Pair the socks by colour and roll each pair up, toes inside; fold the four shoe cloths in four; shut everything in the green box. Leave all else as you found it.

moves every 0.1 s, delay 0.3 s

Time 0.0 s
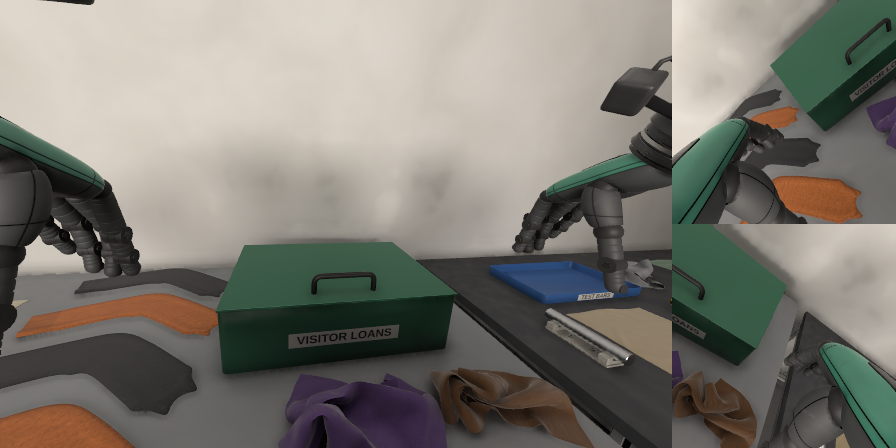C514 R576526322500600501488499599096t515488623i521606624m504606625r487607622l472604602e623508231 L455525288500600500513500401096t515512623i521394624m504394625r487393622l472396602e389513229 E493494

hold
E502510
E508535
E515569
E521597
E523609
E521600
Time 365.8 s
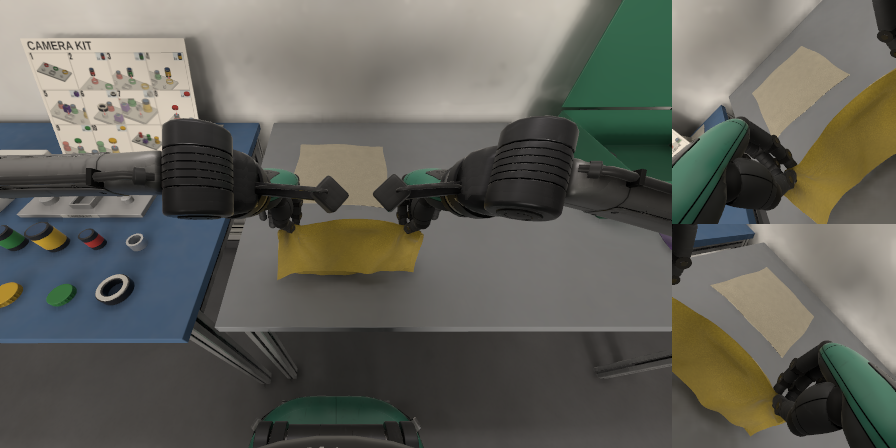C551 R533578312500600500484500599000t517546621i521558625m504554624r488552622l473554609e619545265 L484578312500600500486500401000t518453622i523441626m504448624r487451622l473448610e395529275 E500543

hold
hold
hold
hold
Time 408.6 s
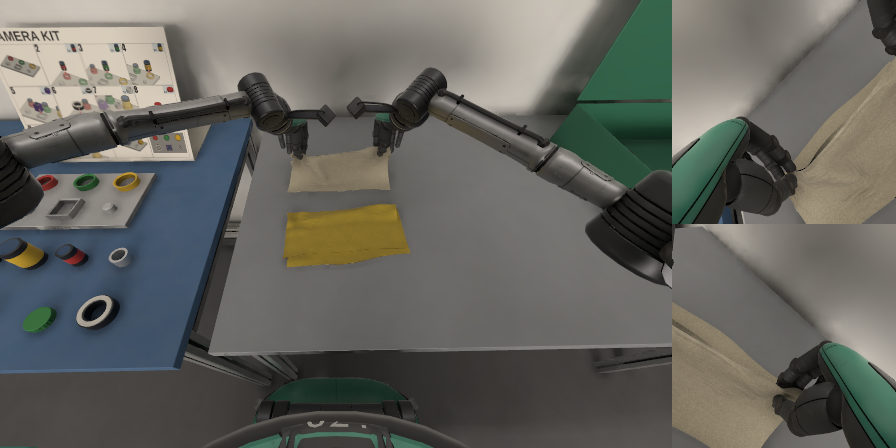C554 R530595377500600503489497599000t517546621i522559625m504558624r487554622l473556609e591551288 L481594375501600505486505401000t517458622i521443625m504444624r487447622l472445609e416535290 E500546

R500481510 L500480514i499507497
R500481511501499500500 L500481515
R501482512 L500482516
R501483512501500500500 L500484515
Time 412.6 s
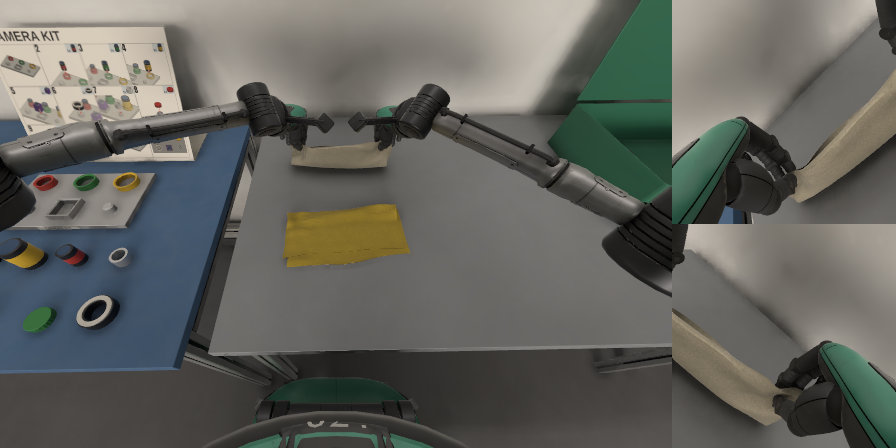C554 R531595377500597523488478597000t517546621i522559625m504558624r487554622l473556609e595554284 L481594377500597523485523404000t517458622i521443625m504444624r487448622l472446609e413538289 E500546

R499519482506500500500 L500519482506501500500
R500517484506500500500 L500518485506501499500
R500515487506500499500 L500516486506500499500
R500512489506500499500 L500512489506500500500
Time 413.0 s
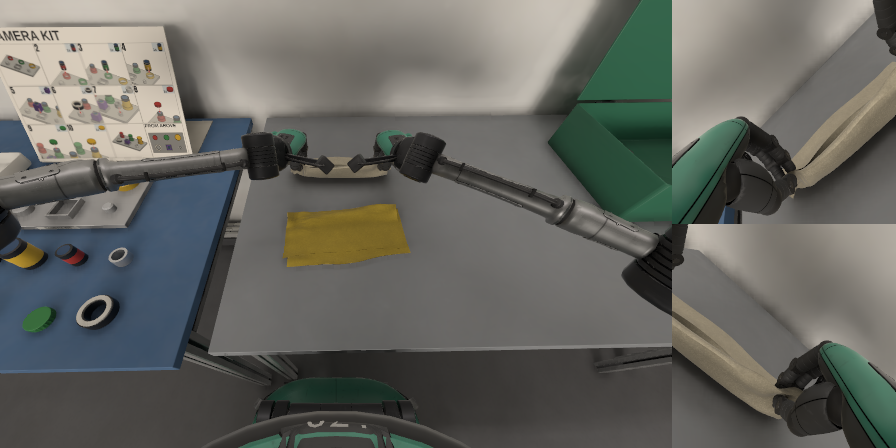C554 R530603369500594533488467594000t517546621i522559625m504558624r487554622l473556609e601559277 L481602369500594533485532407000t517457622i521443625m504444624r487448622l472446609e408543285 E500546

R499509491505500500500 L500509491505500500500
R499506493504500500500 L500506493503500500500
R500503496 L500503496502500500500
hold
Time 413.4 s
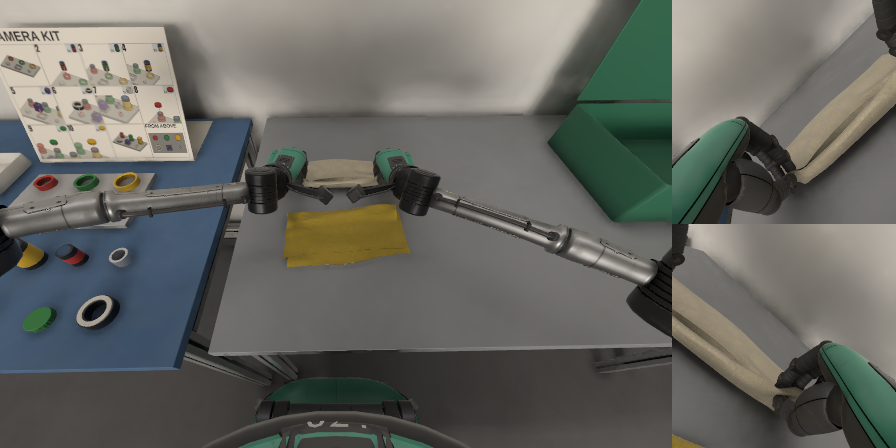C554 R530609364501591541487459590000t517547621i522559625m504558624r487554622l473556609e603564272 L481608364501591541485541410000t517457622i521443625m504444624r487448622l472446609e405549281 E500546

hold
hold
hold
hold
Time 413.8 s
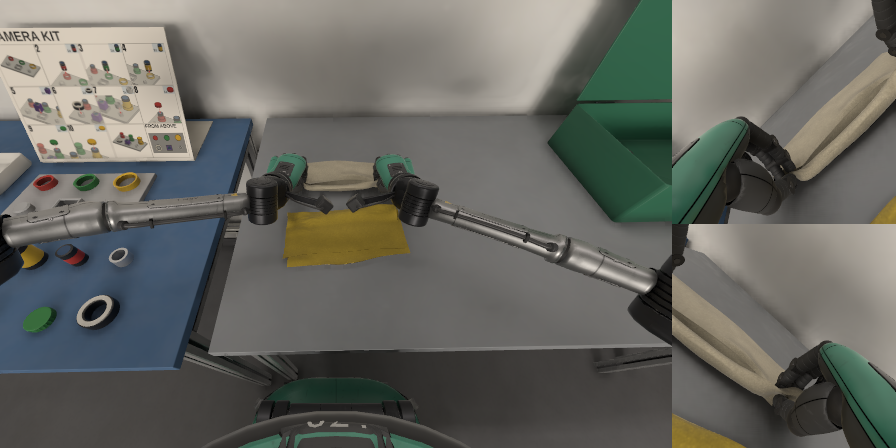C554 R530610362501590544487457589000t517547621i522559625m504558624r487554622l473556609e604565271 L481609363501590544485543411000t517457622i521443625m504444624r487448622l472446609e405551280 E500546

R500501501
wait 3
R500499499498500500500t501515493i499486495m500495498 L500499499498500500500t500494498i500507498r500499500
R500498498496500500500t500504498i499492497m500498499r500503500l500503500 L500499498496500500500t499500500i500503499m500499500r500496500l500496500e500493503
R500498498494500500500t499489502i499501499m500503500r500508500l500507500 L500498498495500500500t498509502i500497500m500495501r500492499l499493500
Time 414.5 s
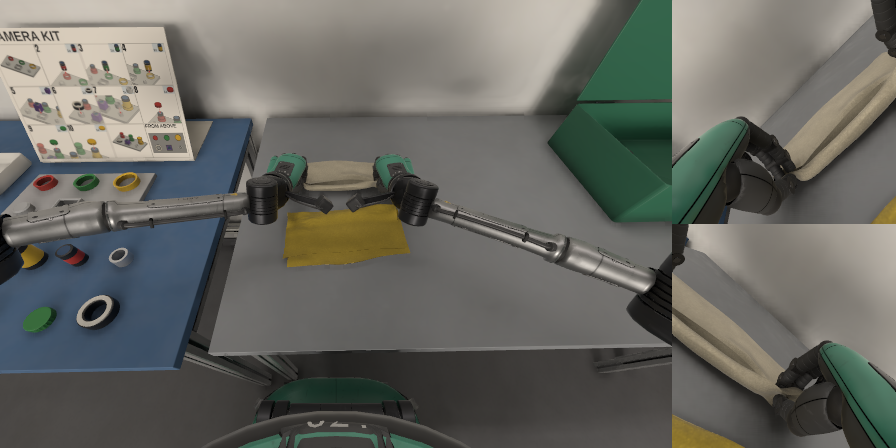C554 R530610363501590544487457589000t517547621i522559625m504558624r487554622l473556609e604565271 L481609363501590544485543411000t517457622i521443625m504444624r487448622l472446609e405551280 E500546

R500498497493500500500t498487503i499501500m500503501r500506500 L500498497493500500500t498509502m500496501r500492500l500493500
R500497496491500501500t498480503i500508500m500509501r500509500l500507500 L500497497491500500500t499515502i500490501m500492501r500489500l500491500
R500497496490500501500t499490502i500504501m500504501r500503500l500503500 L499497496490500501500t500505500i500497500m500498500r500496500l501496500
R500497496490500500500t500491500i500507500m500507500r500507500l500507500 L499497496489500501500t500507500i500494500m500494500r500493500l501492500
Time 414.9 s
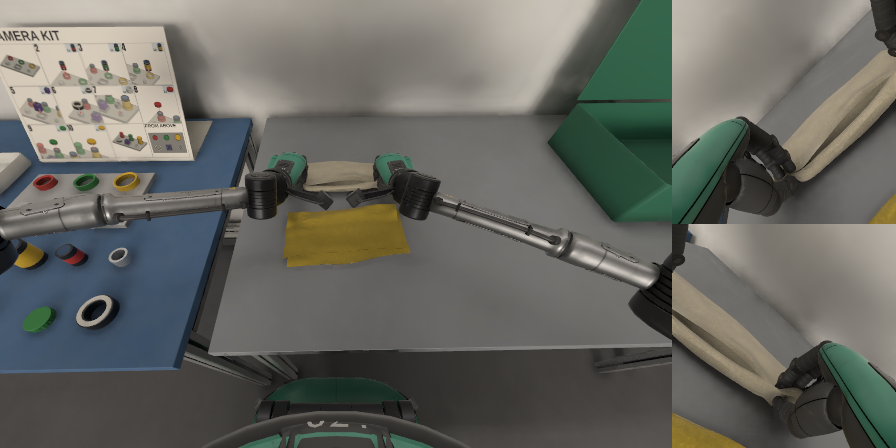C554 R530609361501593536487464592005t516539623i521559625m504560624r487560622l473562609e604564272 L481609361501593537485536408008t515464624i521441625m504440625r487441621l472440609e405548281 E500546

R500497496489500500500t500499500i500502500m500502500r500503500l500503500 L500497496489500500500t500501500i500499500m500499500r500498500l500497500
R500495496489500500500t500494500i500507500m500507500r500508500l500508500e498489508 L500495497490500500500t500506500i500494500m500493500r500493500l500493500
R500493497489500500500t500498500i500502500m500502500r500502500l499503500 L500493497490500500500t500502500i500498500m500498500r500498500l500498500
R500490498491500500500t500493500i500507500m500506500r500507500l499507500 L499489499490499501500t500507500i500493500m500493500r500493500l500493500
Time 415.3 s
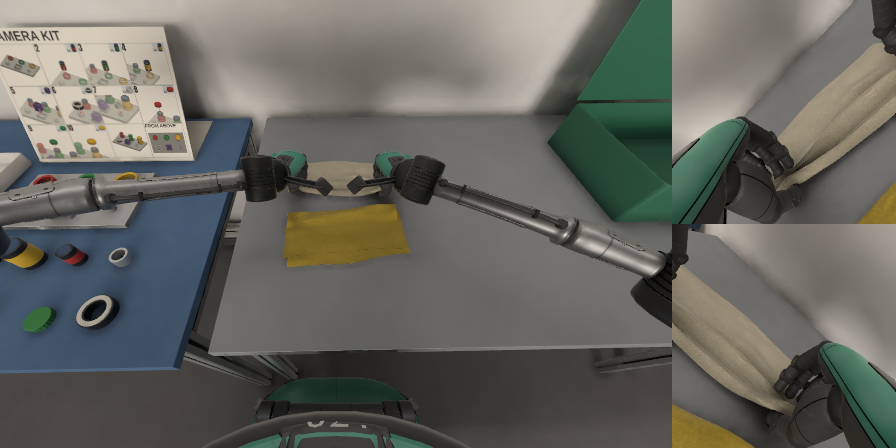C554 R530609359500597524488476596024t515527624i521566625m504566625r487566622l473568609e604562273 L481608359500597523484523404021t515472624i521435625m504435625r487434621l473433609e405545282 E500546

R500486499492500500500t500498500i500502500m500501500r500502500l500502500 L499487499491499501500t500502500i500498500m500498500r500499500l500498500
R501480500492500500500t500493500i500507500m500507500r500507500l500507500 L500480500492500500500t500507500i500493500m500493500r500494500l500493500
R501476501492500500500t500494500i500505500m500506500r500505500 L499477501493500500500t500507500i500494500m500493500r500494500l500494500
R501481499495497500500 L499481503496503500500i500494500m500494500
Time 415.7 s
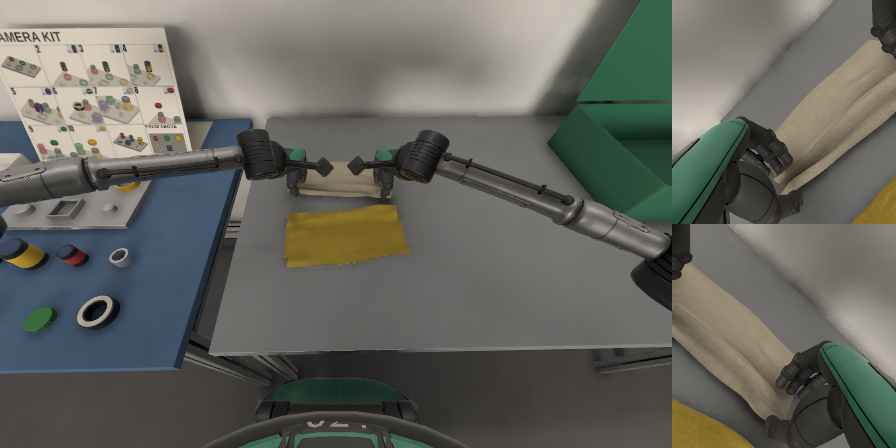C554 R530606358500600509488491599034t515522624i521572625m504571625r487572622l472574609e603558277 L481605358500600509484509402032t515477624i521429625m504430625r487429622l472427609e406541284 E500546

R502488496498493500500t501499500i500501500m500501500r500501500l500501500 L499488503498507500500t500501500i500499500m500499500r500499500l500499500
R504490494500490500500t501499500i500501500m500501500r500501500l500501500 L498491503499509500500t500502500i500499500m500499500r500498500l500499500e497493499
R504490493500489501500t500499500i500501500r500501500 L498491504500510500500i500499500l500498500e496492498
R503489491500488501500l500501500 L499490505501511500500
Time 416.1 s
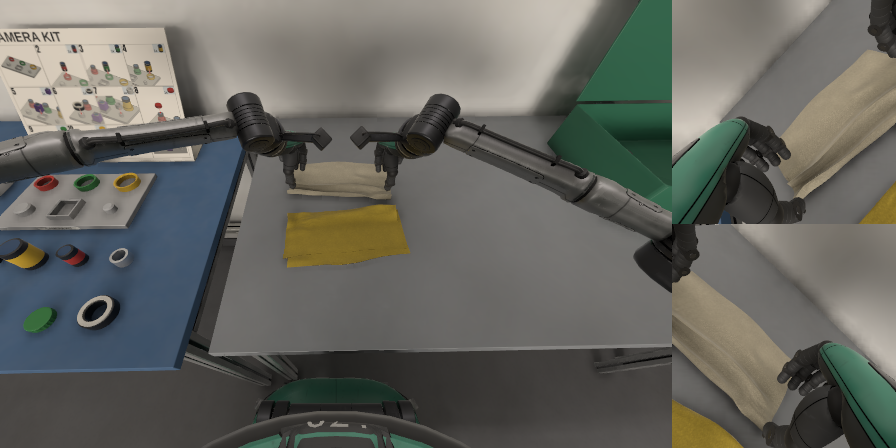C554 R531598357500600500485500599046t514516624i521577625m504578625r487578622l472580609e602554279 L481597358500600500481501402046t515483624i521423625m504422625r487423622l472420609e406537285 E500546

R503490491500488500500t500499500 L499490505501512500500l500499500
R502494494500492500500 L499493504
hold
hold
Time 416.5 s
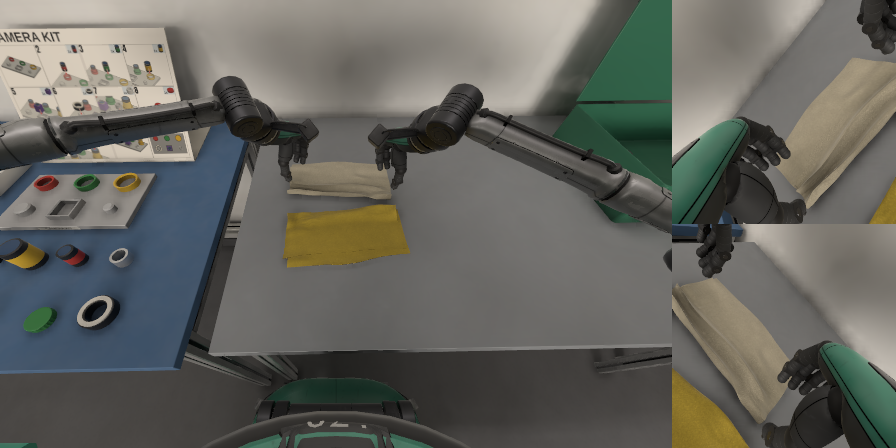C554 R532593353500600500466500594048t515516624i521578625m504578625r487578622l472581609e607551276 L480593360500600501464501407048t515485624i521422625m504422625r487421622l472419609e405534284 E500546

hold
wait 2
L501500499499501500500
hold
R500499500 L500500499500500500500
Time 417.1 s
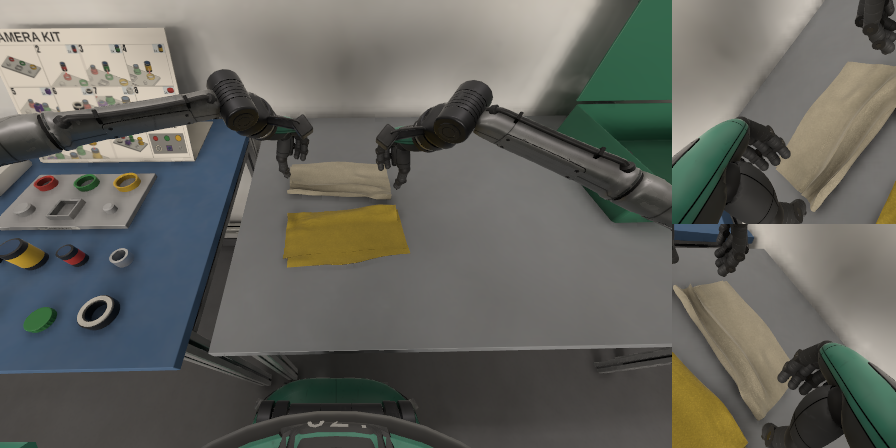C554 R533593353500600500464500593048t515515624i521578625m504578625r487578622l472581609e608551275 L480592361500600501462501407048t515485624i521422625m504422625r487421622l472419609e405533284 E500546

hold
hold
R500498496500497500500 L501497502500503500500
R501496492500494500500i500501500r500501500l500501500 L503495505500506500500i500499500m500499500
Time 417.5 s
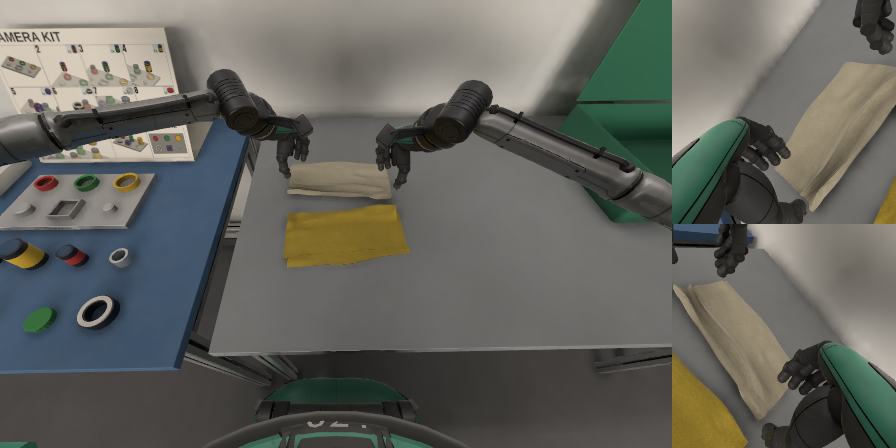C554 R533592353500600500464500593048t515515624i521578625m504578625r487578622l472581609e608551275 L480593360500600500462500408048t515485624i521422625m504422625r487421622l472419609e405534284 E500546

R500495489500491500500 L505493507500508500500
R498494487500490500500t500499500m500501500 L507494507500510500500t500501500r500499500
R497495487500489500500 L509494506501511499500
R494495486500488500500r500501500 L510496506501511499500l500499500
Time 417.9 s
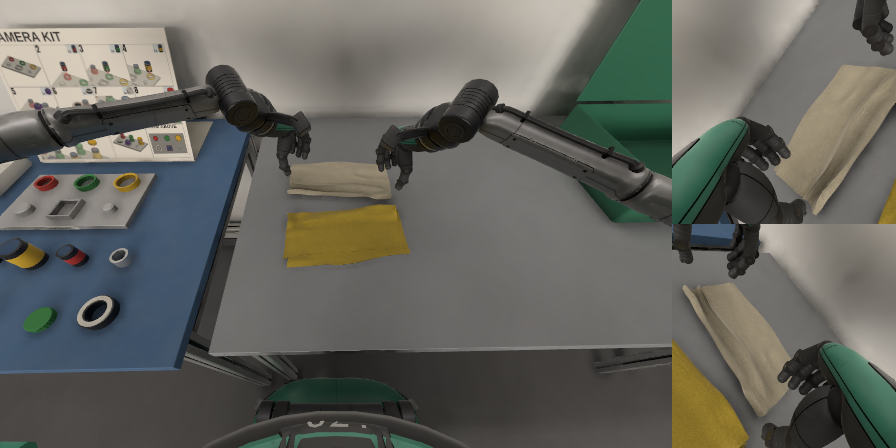C554 R533591350500600500456500590048t515515624i521579625m504578625r487579622l473581610e610550274 L481591362500600500455500411048t515485624i521421625m504421625r487421622l472419609e406533285 E500546

R492496485500487500500 L512497506500512500500
R490497485500486501500t500499500i500501500l500501500 L514497506500513500500i500499500m500499500
R489498486500486501500e502496500 L515499506500514500500
R487499486500486500500m500501500 L515501506501514500500t500501500r500499500
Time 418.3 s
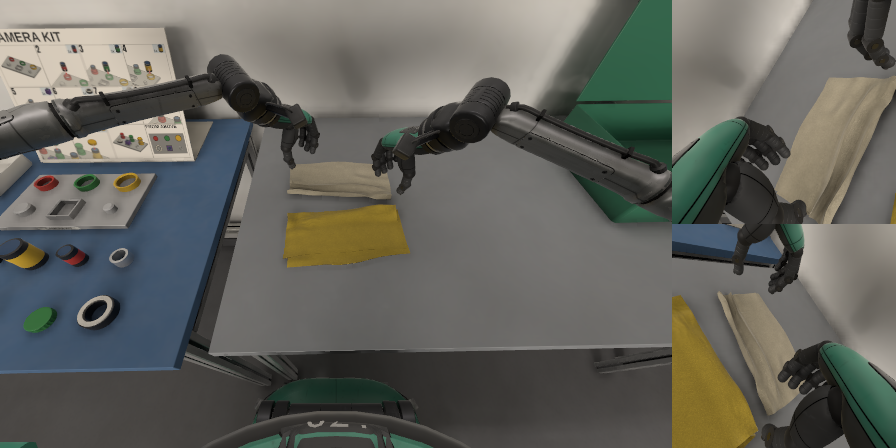C554 R531589345500600500443500582049t515515624i521579625m504579625r487580622l473582610e612549272 L485589364501600501442501419049t515485624i521421625m504421625r487420622l472418609e408533286 E500546

R485501486500485500500 L515503505501514499500
R484502486500484501500t500499500i500501500r500501500 L515504504500515499500i500499500l500499500
R484504487500484501500 L515506504500515500500
R485506488500484500500l500501500 L515508503500515500500t500501500m500499500
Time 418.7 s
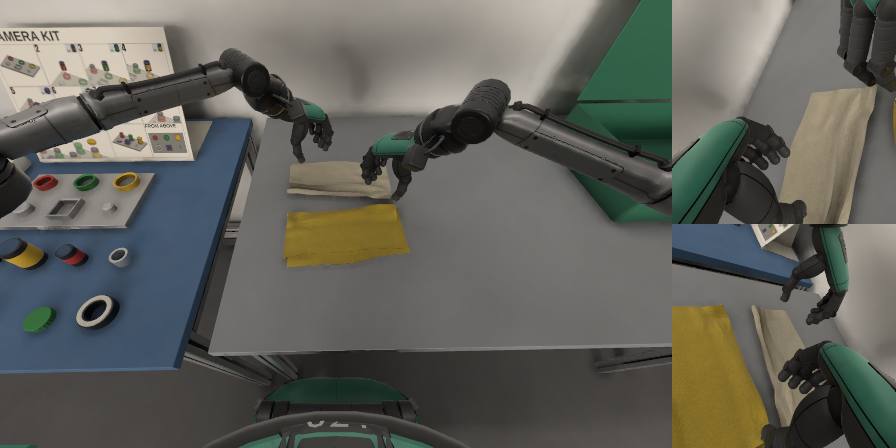C554 R526589339500600501427499568051t515514624i521580625m504580625r487580622l473583610e612548272 L491589367501600501426502432050t515486624i521420625m504420625r487420622l472418609e414535290 E500546

R485508489500485500500 L514509503500515500500e520506506
R484509490500485500500t500499500m500501500r500501500 L513510503501515500500r500499500
R486511492500485500500 L511511502501515500500
R487513492500485500500i500501500 L510513502500515500500t500501500i500499500l500499500
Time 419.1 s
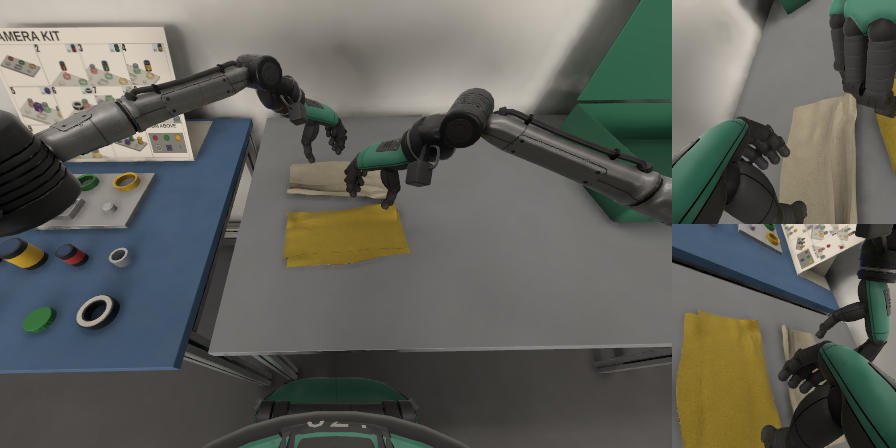C554 R518591333499600501412499547052t515513624i521580625m504580625r487581622l473583609e610550274 L499593369503600500412502453052t515487624i521420625m504419625r487419622l472417609e424539293 E500546

R489513493500485501500 L508514502500514500500
R490514495500486501500 L507513501501513500500m500499500
R492514497500487500500 L505513500501513500500
R493514497500488500500 L504512500500512500500
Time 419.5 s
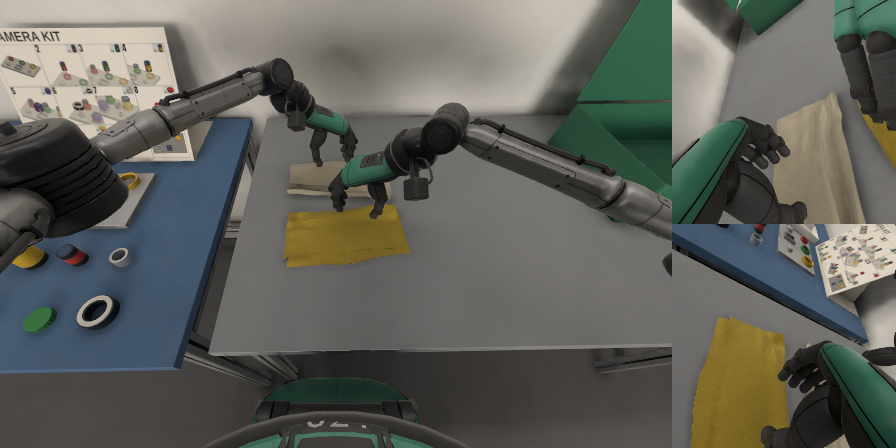C554 R513596330499600501404499528053t515513624i521581625m504581625r487581622l473584609e607552276 L503597370503600500404503471053t515487624i521419625m504419625r487419621l472417609e432542295 E500546

R495514497500489500500 L503511501500511500500
R497513498500490500500t500499500i500501500m500501500r500501500l500501500 L502511501500510501500i500499500r500499500
R498511499500491500500 L501509501500509501500
R498510500500492500500 L500508500501507500500
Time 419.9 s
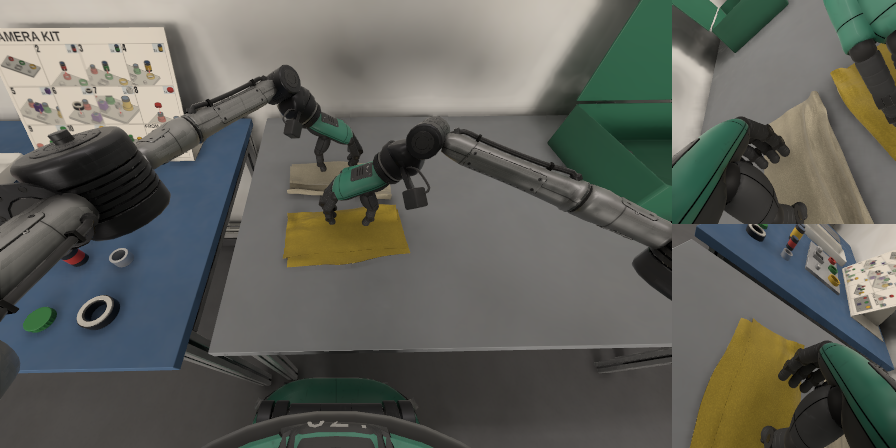C554 R510602328498600500400498509053t515513624i521581625m504581625r487581622l473584609e602556278 L505603370504600500401504490054t515488624i521419625m504418625r487419621l472416609e442545296 E500546

R498509500 L500508499501504500500
R500509500 L500508499
R500509500 L500507500
R500509500 L500507500
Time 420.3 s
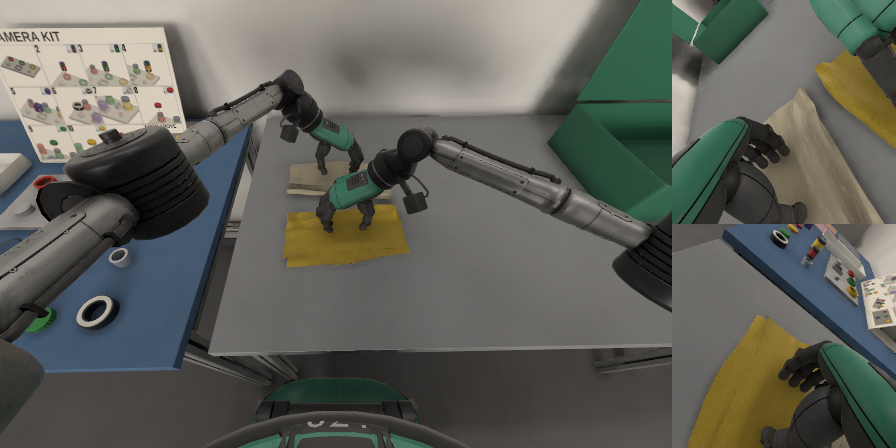C554 R508608328499600500400499496055t515512624i521582625m503582625r487582622l473585609e598558280 L505608370504600500400504502054t515488624i521418625m504418625r487418621l472416609e454545296 E500546

R500505500 Le518497498
L500502500
Lt500501500
Lt501500500
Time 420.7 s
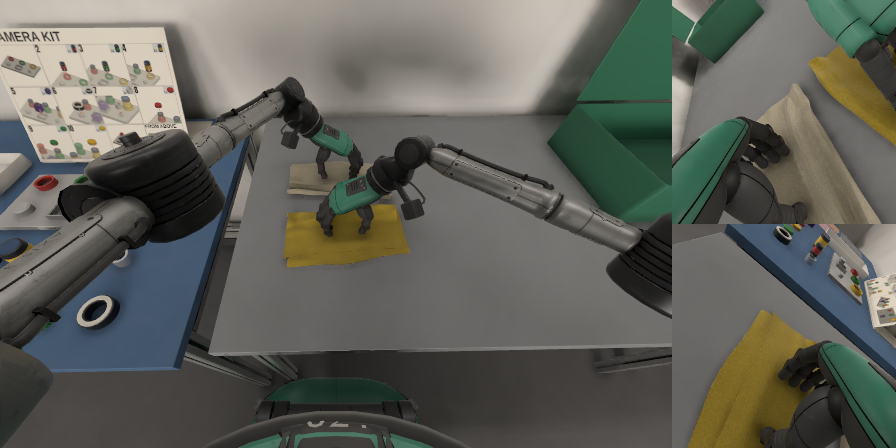C554 R508611328499600500400499496055t515512624i521582625m503582625r487582622l473585609e598560279 L505610370504600500400504502054t515488624i521418625m504418625r487418621l472416609e460545296 E500546

hold
R500503499t501500500m501500500 L499503500
R501504499 L499504500500500501500
hold
Lm500499500
R500504500t501500501 L499504500499500500500t502500501
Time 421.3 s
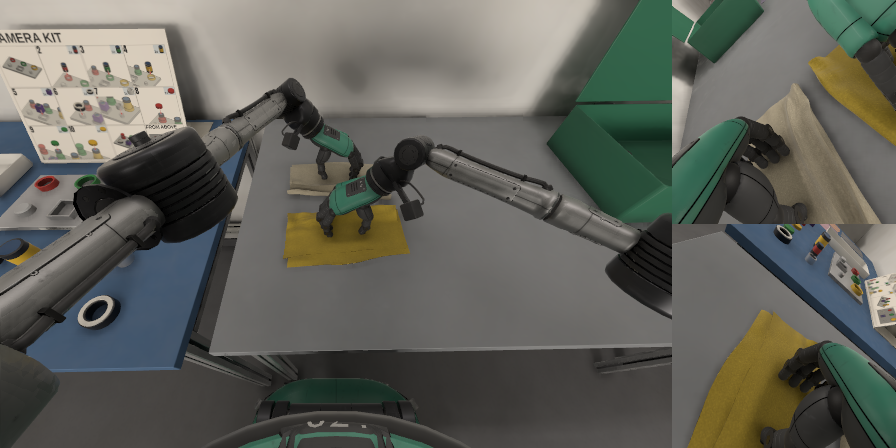C554 R508611328499600500400499496055t515512624i521582625m504582625r487582622l473585609e598560280 L506611370503600500400503502055t514488624i521418625m504419625r487418621l472416609e462545296 E500546

hold
hold
Rt501503500i500497500m500498500r500498500l500498500 Lt501498500i500503500m500502500r500502500l501502500
Rt501505500m500499500r500494500l500494500 Lt501495500m500501500r500505500l501505500
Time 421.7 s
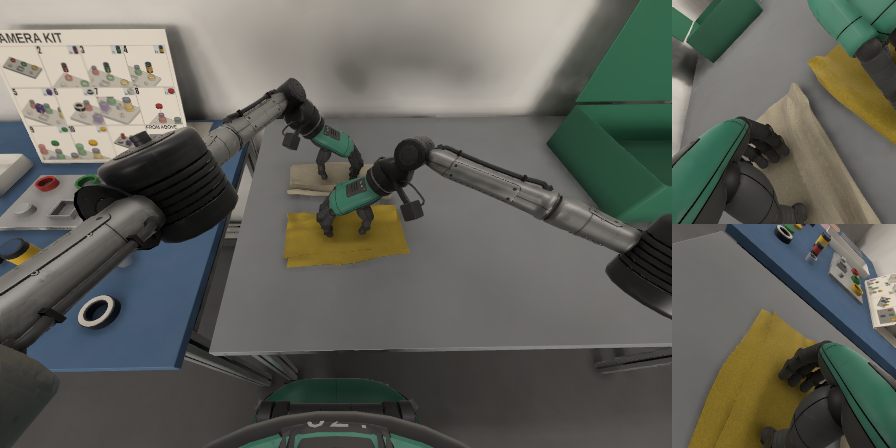C554 R508611328499600500400499496055t515512624i521582625m504582625r487582622l473585609e598560280 L506611370503600500400503502055t514488624i521418625m504418625r487418621l472416609e462545296 E500546

Rt501511499i500495500m500497500 Lt501490499i500505500m500503500
Rt501516498i500493499m500496499r500495500l500496500 Lt502484498i500508499m500504499r500504500l500504500
Rt501516498i500493499m500495499l500497500 L500504500499500499500t502485498i500508499m500505499r500503500l500503500
R500504500499500502500t501513498i500493499m500495499r500496500l500495500 Lt501488498i500508499m500505499r500505500l500504500
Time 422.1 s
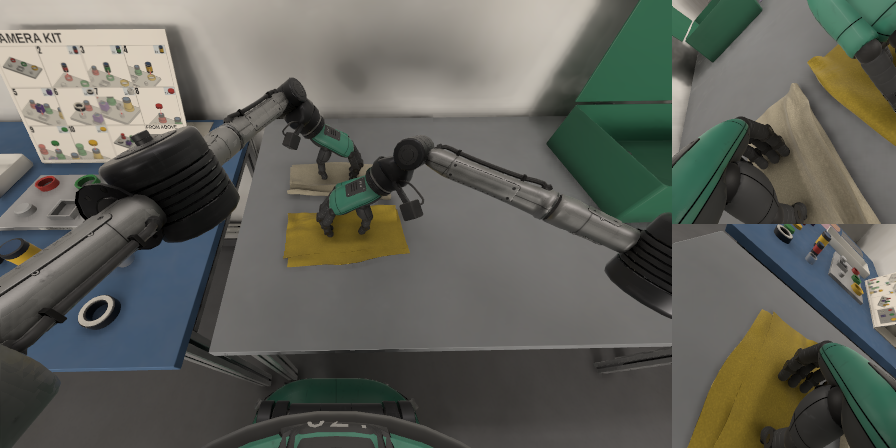C554 R508611329499600500400499496053t515512625i521580625m504581625r487580622l473582610e598560280 L505611370502600500400502502053t514487625i521419625m504419625r487420621l473418609e462545296 E500546

Rt501509499i500494500m500495500r500495500l500494500 Lt501492499i500507500m500505500r500506500l500505500
Ri500494500m500495500r500494500l500495500 Lt500494499i500506500m500505500r500505500l500505500
Rt500505499i500495499m500495500r500495500l500496500 L499503501500500500500t500495499i500506500m500504500r500504500l500505500
Rt500505499i500495499m500495500r500495500l500496500 L498503501t500495499i500506499m500505500r500504500l500505500e495503501
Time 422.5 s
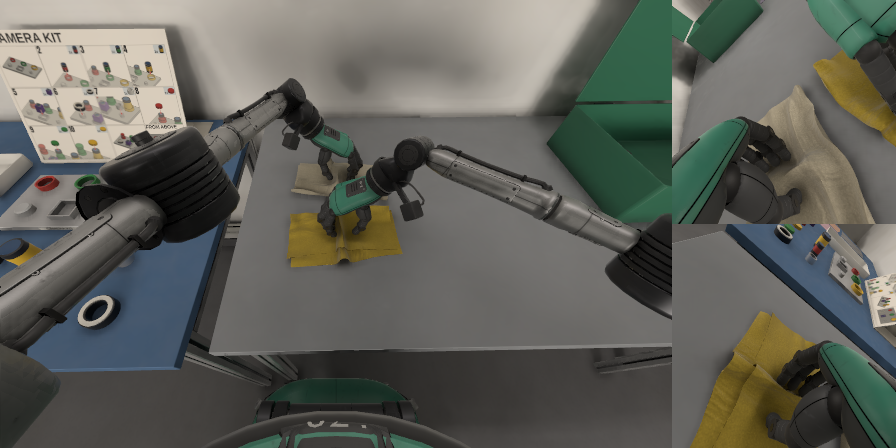C554 R508611328498600500400498496032t516527623i521573624m504576624r487575622l473576609e598560279 L506611370503600500400503502032t516472623i521426624m504424624r487425622l473423609e462545296 E500546

Rt500505499i500495499l500496500 L498503501500500500500t500496499r500504500
Rm500497500r500497500 Lt500496499i500505499m500504500r500504500l500503500
R501502500t500503500i500497500m500497500r500497500l500497500 Lt500497500r500503500l500503500
R501502500500500500500i500497500l500497500 L499502500500500500500t500497500i500503500m500502500r500503500
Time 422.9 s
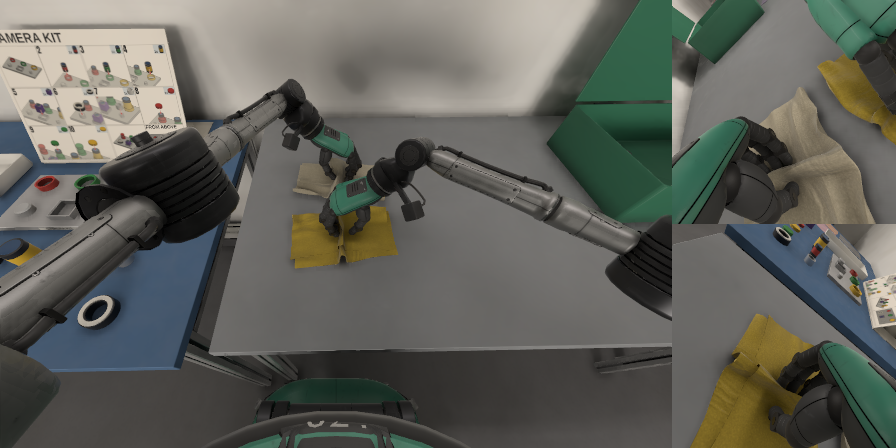C554 R508611328497600500400497496020t516534622i521567624m504570624r487568622l473570609e598560279 L506611370504600500400504502020t516466622i521432624m504430624r487431622l473430609e462545296 E500546

Rt500503499m500498500r500497500l500497500 Li500503500m500502500l500502500
Rt500503499i500497500m500497500l500497500 Lt500497499i500503500m500502500r500502500l500502500
Rr500498500 Li500504500m500503500r500502500l500503500
Rt500502500i499497500r500498500l500498500 Lt500497500r500502500
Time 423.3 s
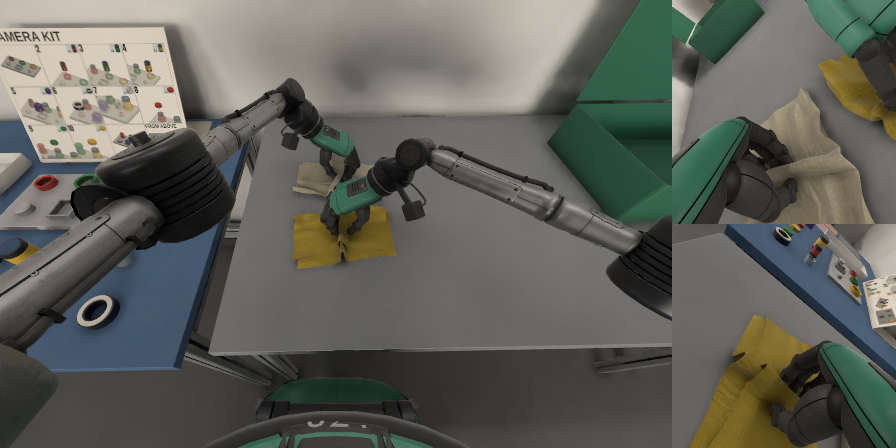C554 R508611328497600500400497496012t516538621i521563624m504566624r487564622l473566610e598560279 L506611370505600500400505502012t516462621i521436624m504434624r487435622l473433609e461545296 E500546

Rt500502500m500498500r500498500 L498502500500500500500m500502500r500502500l500502500
R501502500500500500500t500503500i500498500r500498500l500498500 Lt500498500i499502500m500502500r500502500l500502500
Ri500498500r500498500 Lt500497499i499503499m500502500r500503500l500502500
Rt500503500i500497500m500498501r500498500l500498500 Li500504499m500502500l500502500
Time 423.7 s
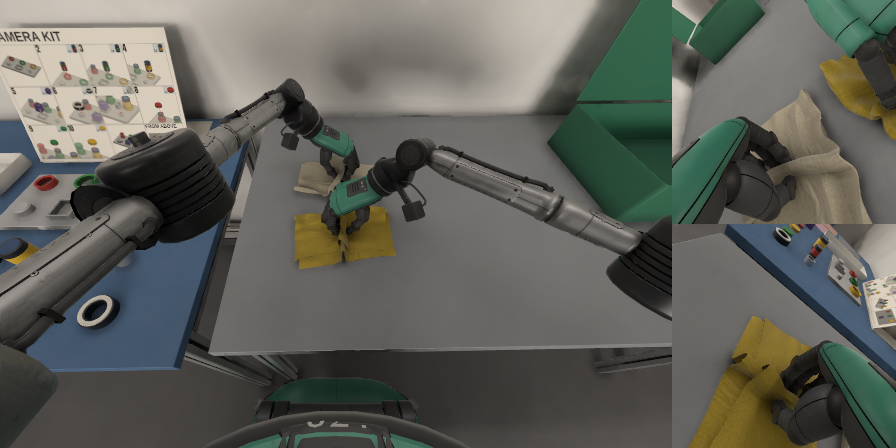C554 R508611328497600500400497496006t516540621i521560624m505563624r487561622l473563609e598560279 L506611370505600500400505502005t516459621i521440624m504437624r487438622l472437609e461545296 E500546

Rm500498500r500498500l500498500 Lm500502500l500502500
Rt500503499i500496499m500498500r500498500
Rt500504499i500496499m500497500r500497500l500498500 Lt500497500r500501500
hold
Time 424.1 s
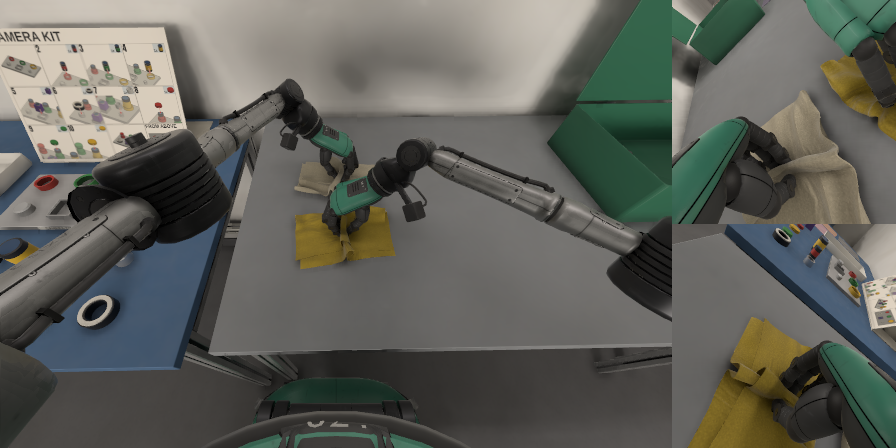C554 R508611328496600500400496496003t516542621i521559624m505561624r487559622l473561609e599560279 L506611370505600500400505502003t516458621i521441624m504439624r487441622l472439609e460546296 E500546

Rt500504499i500496499l499498500 Lm500501500
Rt500505499i500495499 Lt500496499i500504500m500502500r500502500l500501500
R501502500r500499500
R501499500m500498499l500499500 L500499500l500501500
R501495500t500506498i500494498m500497499r500498500l500498500e502494502 L499495501t501495498i499505498m500503499r500501500l500502500
R500489500 L499490501t501494498r500501500
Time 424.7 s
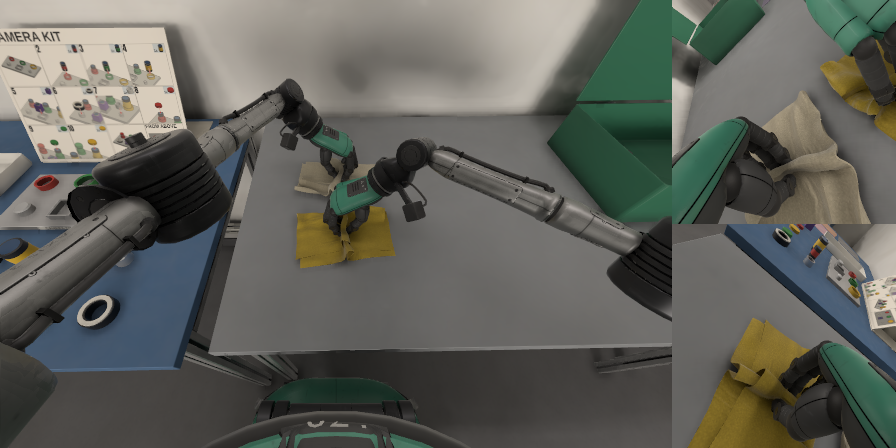C554 R508611328496600500400496496002t516542622i521558624m505559624r487556622l472558609e599560279 L506611370505600500400505502002t516458621i521441624m504440624r487442622l472440609e460546296 E500546

R500483500 L500484500
R501479499 L500479498i500505499
R501475498m500497499 L500475498e481491503
R501471498 L500472498e483488503
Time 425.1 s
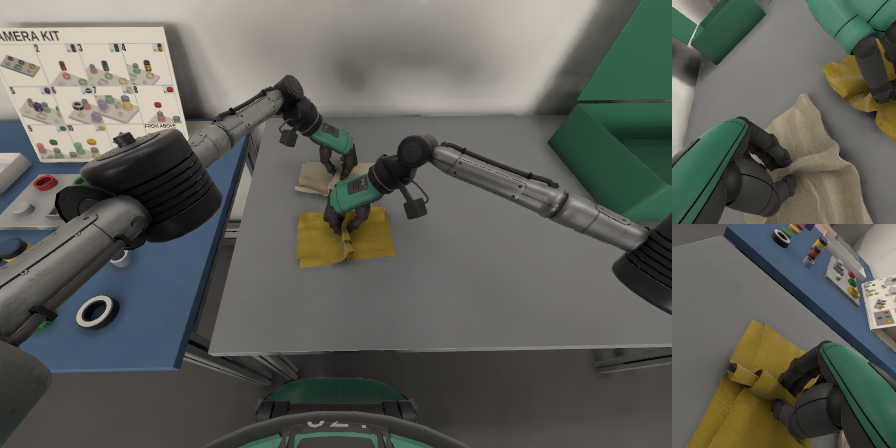C554 R508608328497600500400497496001t516542622i521558625m504558624r487554622l472556609e599558279 L505608370505600500400505502001t516458622i521442624m504442624r487444622l472443609e454545296 E500546

R502469497t500507497 L500469498499500499500r500501500l500501500e485487502
R503467497 L500467497
R503465497 L500466496m500502500
R503465496 L501465495
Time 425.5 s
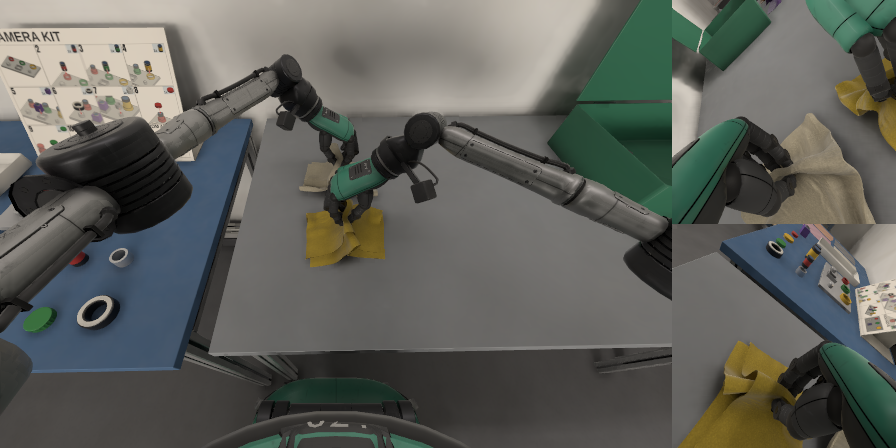C554 R509597327497600500400497496001t516542622i521558625m504558624r487554622l472556609e601553280 L505597369505600500400505502001t516458622i521442625m504442624r487445622l472443609e446541297 E500546

R503468495 L500468496
R503480497 L499479497t501493498i500506498m500502499
R501492499 Lr500501500
Lm500503499
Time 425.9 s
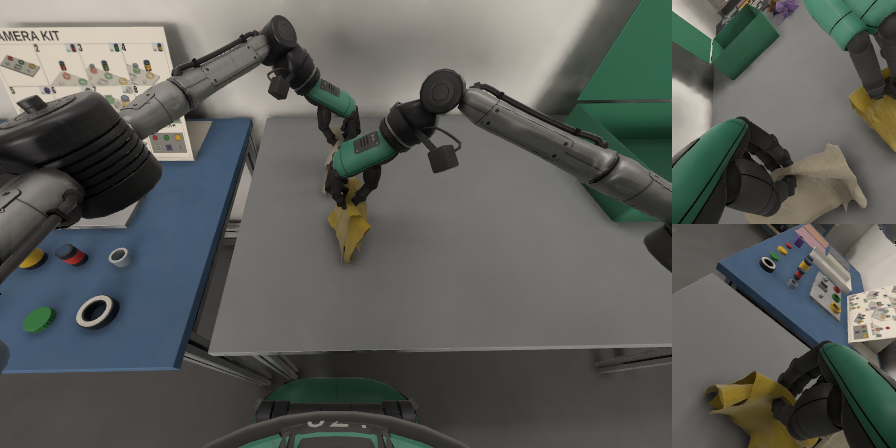C554 R510584326497600500400497496001t516542622i521558625m504558624r487554622l472556609e602550281 L505584368505600500400505503001t516458622i521442625m504442625r487445622l472444609e442537298 E500546

Ll500501500
hold
Lt500493497
hold
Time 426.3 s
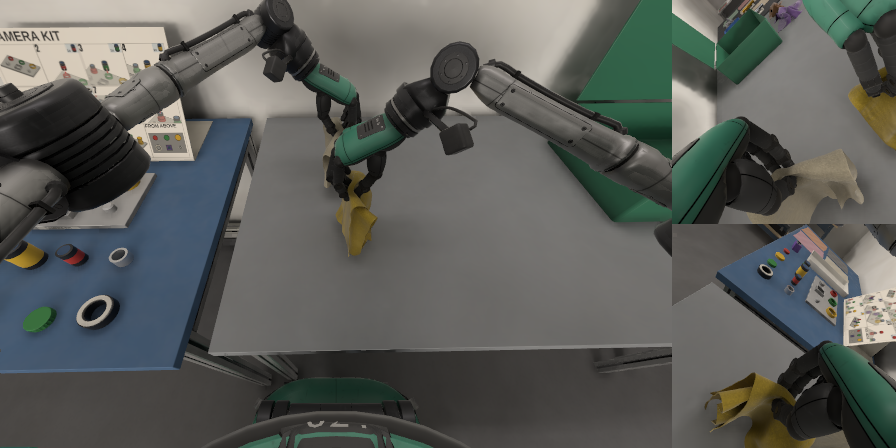C554 R511578325497600500400497496001t516542622i521558625m504558624r487554622l472556609e603548281 L505578367505600500400505503000t516458622i521443625m504443624r487446622l472444609e441535298 E500546

hold
hold
hold
hold
